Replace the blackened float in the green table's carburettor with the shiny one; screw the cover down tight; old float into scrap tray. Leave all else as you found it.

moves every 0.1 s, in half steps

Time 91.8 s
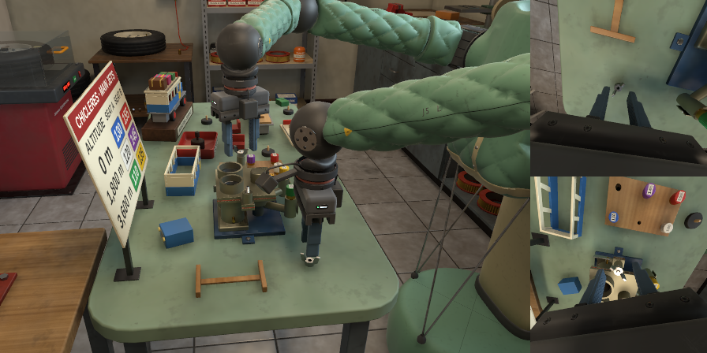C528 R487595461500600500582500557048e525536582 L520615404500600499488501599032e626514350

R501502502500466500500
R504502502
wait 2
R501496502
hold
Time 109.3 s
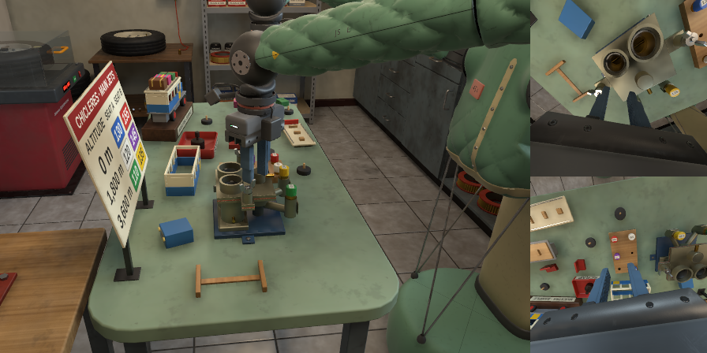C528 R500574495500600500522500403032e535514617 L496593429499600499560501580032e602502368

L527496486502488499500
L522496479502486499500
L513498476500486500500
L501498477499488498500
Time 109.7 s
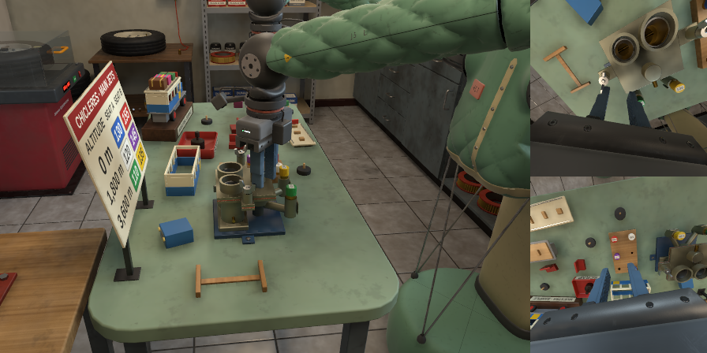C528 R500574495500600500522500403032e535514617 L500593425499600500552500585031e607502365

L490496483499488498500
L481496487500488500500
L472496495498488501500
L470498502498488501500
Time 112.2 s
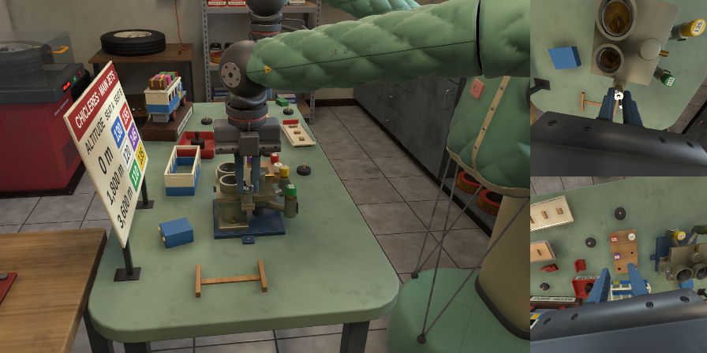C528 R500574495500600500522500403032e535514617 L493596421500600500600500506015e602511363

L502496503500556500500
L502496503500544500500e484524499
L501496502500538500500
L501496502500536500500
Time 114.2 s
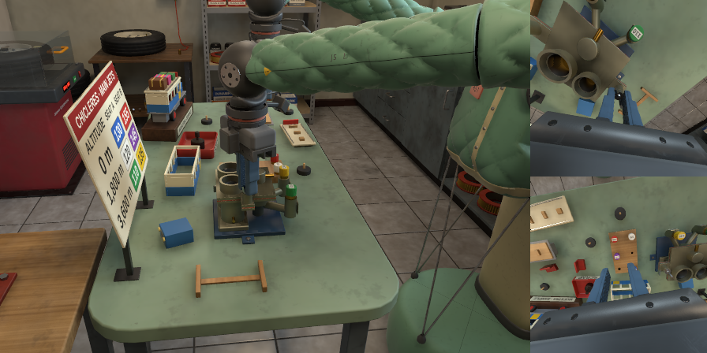C528 R500574495500600500522500403032e535514617 L493596421500600500555500416015e602514362

hold
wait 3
L502496503500498500517
hold
hold
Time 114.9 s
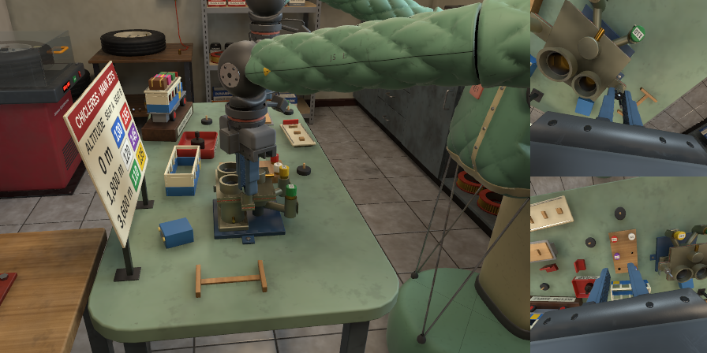C528 R500574495500600500522500403032e535514617 L493596421501600500557500418023e602514362

hold
hold
hold
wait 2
L503492500
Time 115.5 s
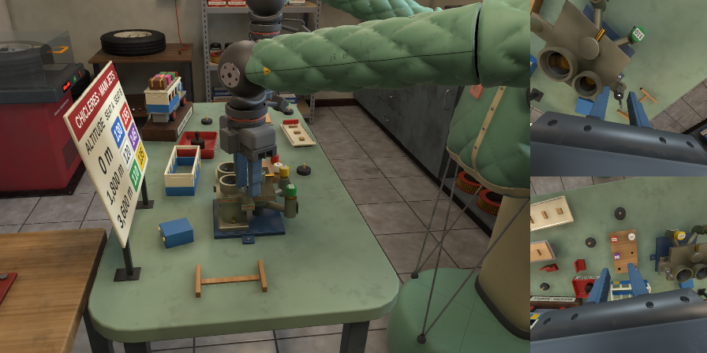C528 R500574495500600500522500403032e535514617 L493596421501600500557500418032e602514362

L503474500
L504452499
L512428486
L524420468
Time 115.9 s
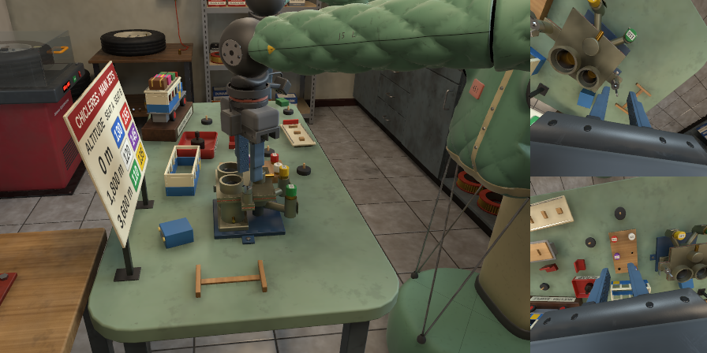C528 R500574495500600500522500403032e535514617 L494587420501600500557500418032e605511362

L543436443
L553460423
L557472415e557528457
L551476424
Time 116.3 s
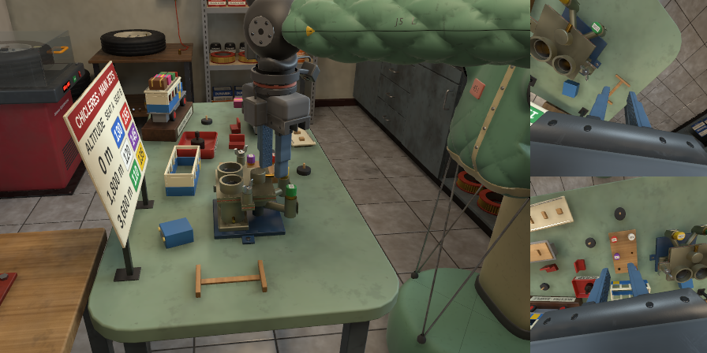C528 R500574495500600500522500403032e535514617 L504577405500600500557500418032e619513353

L541480444
L526484467
L512490486
hold
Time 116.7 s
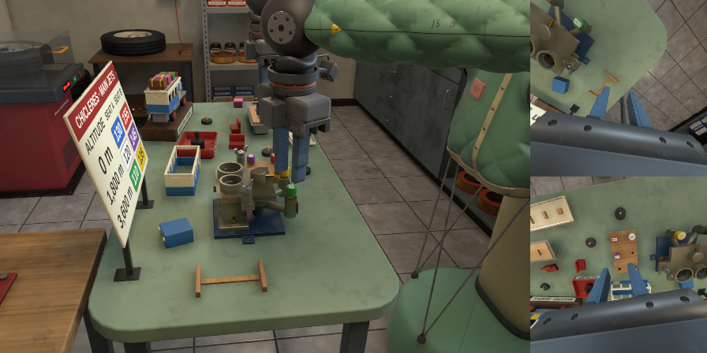C528 R500574495500600500522500402032e535514617 L510575396501600500557500418032e627515349

hold
hold
hold
hold
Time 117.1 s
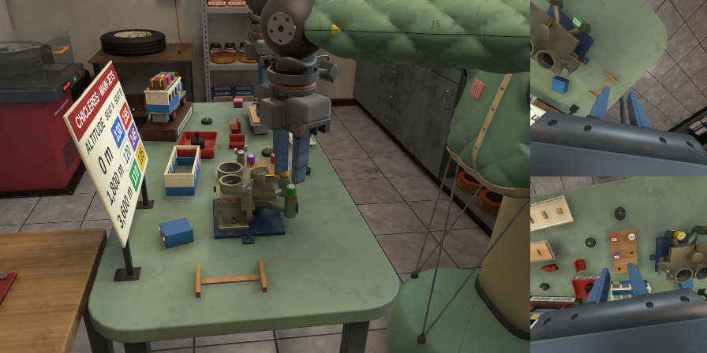C528 R500574495500600500522500403032e535514617 L510575396501600500557500418032e627515349

hold
hold
hold
hold
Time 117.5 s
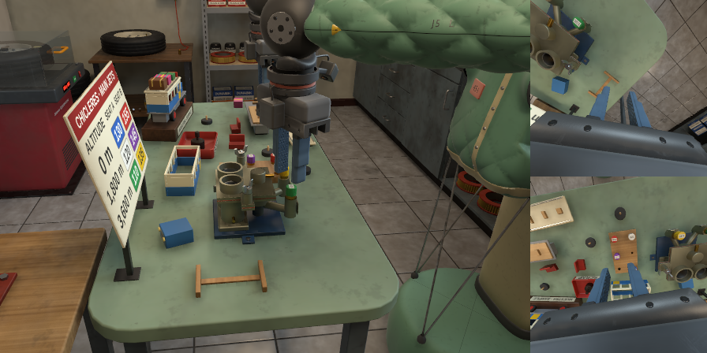C528 R500574495500600500522500403032e535514617 L510575396501600500557500418032e627515349

hold
hold
hold
hold
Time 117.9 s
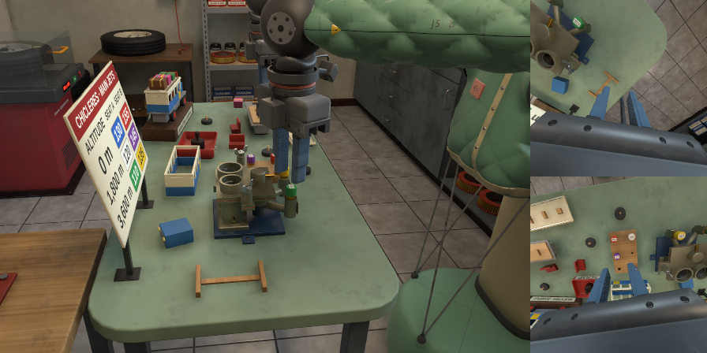C528 R500574495500600500522500403032e535514617 L510575396501600500557500418032e627515349

done
